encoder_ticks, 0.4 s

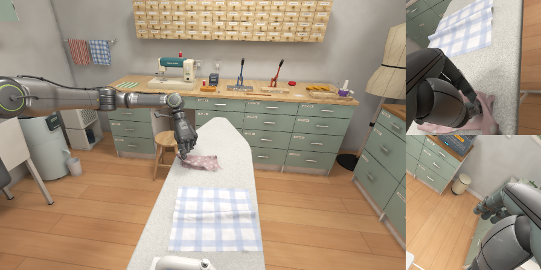R joints 121 7 36 13 -115 27, 709 45 1567, 0 0 -100, 100 0 0, 114, tips 18 -13 147, 25 124 148, 5 125 149, -15 125 145, -33 123 122. L joints 2 70 87 103 -72 -63, 490 609 923, 0 0 -100, -56 83 0, 0, tips 18 -56 146, 18 -73 148, 8 -53 75, -12 -51 66, -26 -50 60. Torso joints 772. Camera 686 -169 1469, -11 87 -48, 99 14 1
3423,2125,2453,2201,738,2354,114,18,-13,147,25,124,148,5,125,149,-15,125,145,-33,123,122,2073,2850,3041,3218,1225,1332,0,18,-56,146,18,-73,148,8,-53,75,-12,-51,66,-26,-50,60,772

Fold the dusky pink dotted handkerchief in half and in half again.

3423,2125,2453,2200,738,2354,114,18,-13,147,25,124,148,5,125,149,-15,125,145,-33,123,122,2059,2838,3059,3201,1244,1350,0,19,-65,143,20,-65,145,8,-53,75,-12,-52,66,-25,-49,61,772
